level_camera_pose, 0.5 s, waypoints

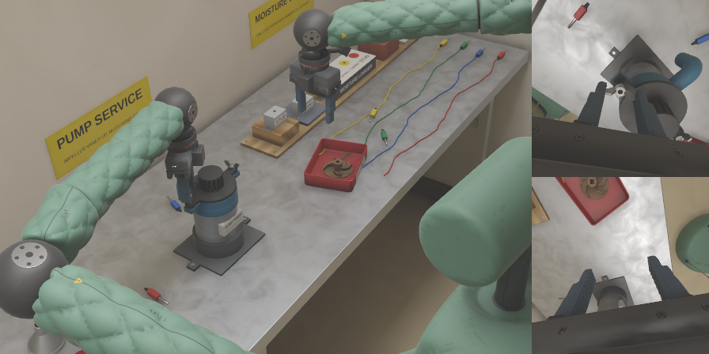R 57 927 1464, 0 100 0, 75 0 -66, 70. L -232 986 1269, -1 100 0, 11 0 99, 37. Camera 1199, -4 60 80, 100 6 0
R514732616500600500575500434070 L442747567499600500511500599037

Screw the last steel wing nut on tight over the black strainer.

R514732616500600500576500435070 L442749567500600500511500599027
